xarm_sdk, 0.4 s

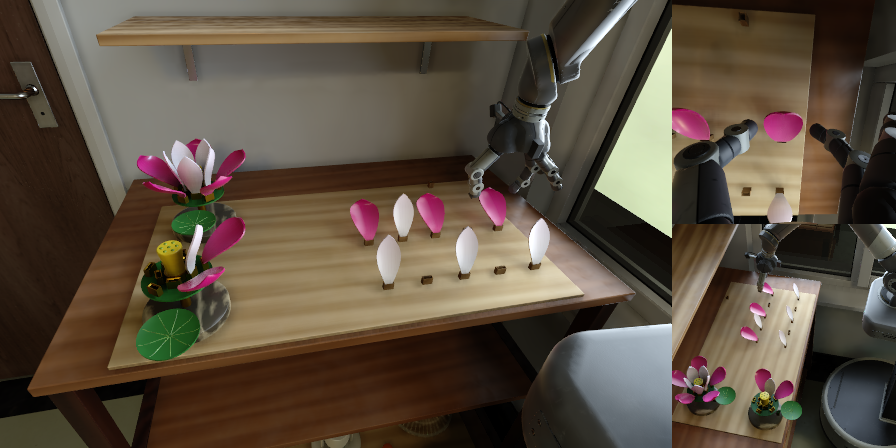R 667 -95 93, 18 -1 -98, 8 -100 3, 71, tips 0 -48 176, 30 125 157, 0 46 178, -30 124 157. Camera -1 347 488, 81 -10 -57, -11 -99 2
arm.set_servo_cartesian([666.9, -94.8, 93.3, 178.5, -10.0, 4.8])
arm.set_gripper_position(398)
arm.move_thumb(0.0, -48.4, 176.0)
arm.move_index(30.3, 124.6, 157.0)
arm.move_middle(0.0, 46.1, 178.3)
arm.move_ring(-30.3, 124.3, 156.7)

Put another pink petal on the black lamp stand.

arm.set_servo_cartesian([667.4, -94.8, 70.2, 178.5, -10.1, 4.8])
arm.set_gripper_position(402)
arm.move_thumb(0.0, -49.7, 175.8)
arm.move_index(30.3, 124.6, 157.1)
arm.move_middle(0.0, 46.1, 178.1)
arm.move_ring(-30.3, 123.8, 157.5)
